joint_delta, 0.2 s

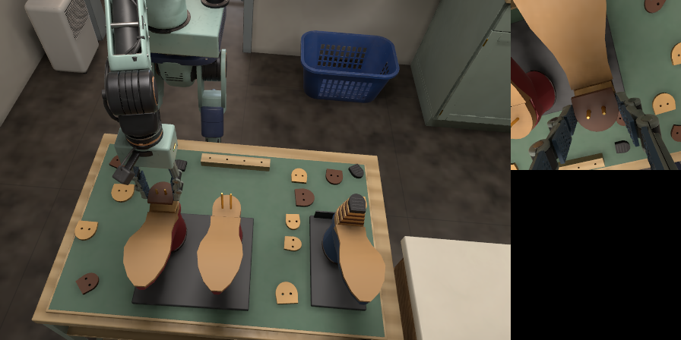R joints -7 43 6 72 -5 65 12, 623 106 230, 0 0 -100, 1 -100 0, 54. Torso joints 413. Base. Camera 1050 302 932, -58 0 -82, -6 100 5

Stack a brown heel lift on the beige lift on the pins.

R500510499512499477501489 B500500500
